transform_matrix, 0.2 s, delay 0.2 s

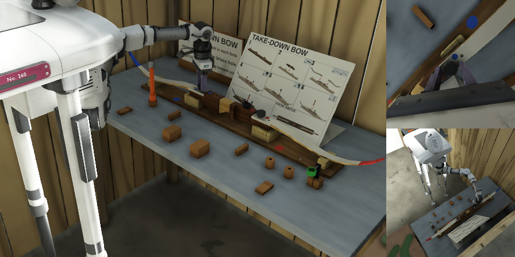R 862 135 908, 0 0 -100, 51 86 0, 42. Base. Camera -316 -922 1682, 62 58 -53, 69 -73 1
matrix: -0.859 0.512 -0.002 0.862 0.512 0.859 -0.003 0.135 0.001 -0.003 -1.000 0.908; gripper: 0.042
base: 0.000 0.000 0.000

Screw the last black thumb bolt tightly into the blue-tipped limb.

matrix: -0.800 0.600 -0.002 0.862 0.600 0.800 -0.003 0.134 0.000 -0.004 -1.000 0.908; gripper: 0.002
